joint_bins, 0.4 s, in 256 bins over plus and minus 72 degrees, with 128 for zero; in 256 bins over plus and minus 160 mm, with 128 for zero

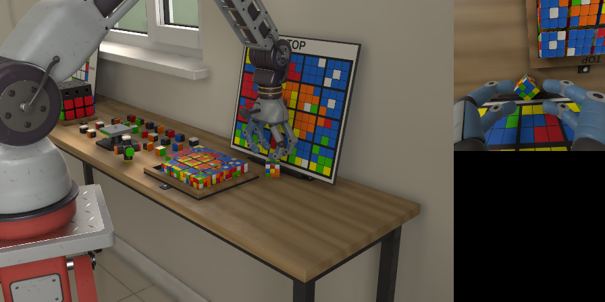R joints 65 48 92 0 40 -85, 534 -557 834, 0 0 -100, 95 32 0, 38, tips 19 -27 130, 18 27 130, -18 27 130, -18 -28 131. Torso joints 415. Base. Camera -568 -62 1286, 89 -31 -34, -34 -94 -2

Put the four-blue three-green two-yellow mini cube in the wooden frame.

129 129 126 129 129 123 77 128 128 128 128 128 128 128 128 128 128 128 128 128 128 128 128
